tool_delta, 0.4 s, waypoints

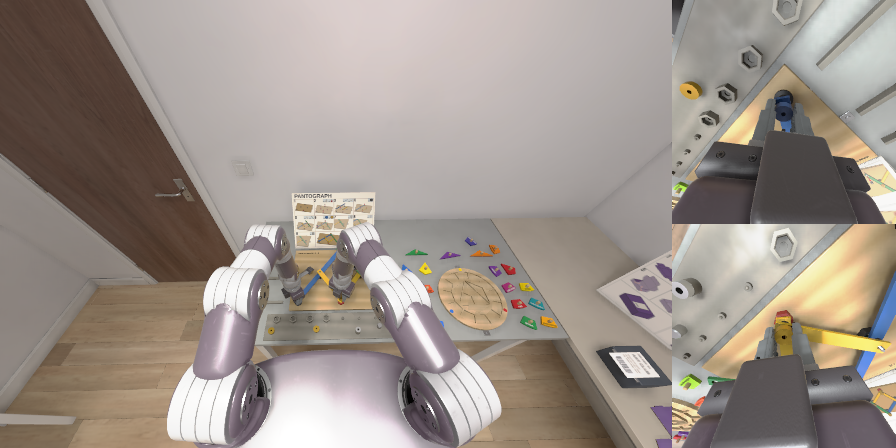R 23 921 418, 0 100 0, -87 0 50, 25. L -168 932 413, 0 100 1, -55 -1 84, 25. Base. Camera 978, 0 74 67, 100 0 0

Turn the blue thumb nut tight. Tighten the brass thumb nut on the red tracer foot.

R500501500500500613494 L499499500500500613492 B500500500
